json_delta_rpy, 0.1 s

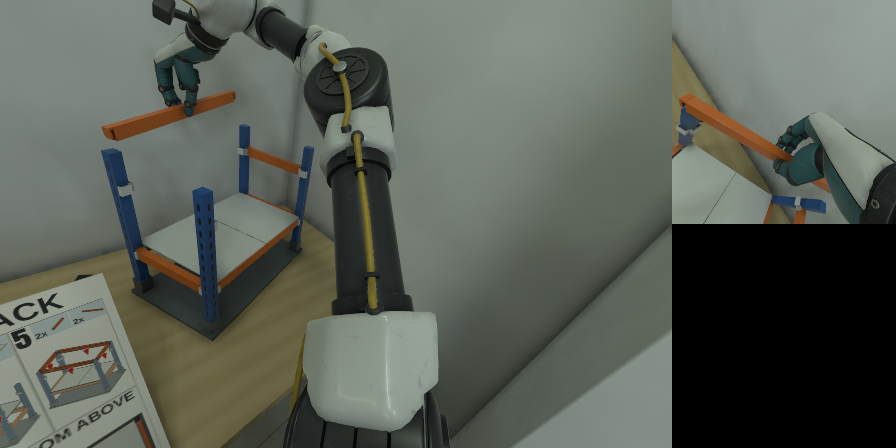R 535 -600 400, 1 -9 -100, 99 -11 2, 9, tips 15 35 124, 24 58 126, 5 59 125, -9 41 58, -20 38 54. Base. Head -76 29. Camera 114 -94 555, 10 -84 -53, -95 -24 20

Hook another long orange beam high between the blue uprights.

{"arm": {"position": {"x": -1.4, "y": -4.4, "z": -1.7}, "rotation": {"roll": -0.2, "pitch": 0.1, "yaw": -0.7}, "grip": 0.00}}
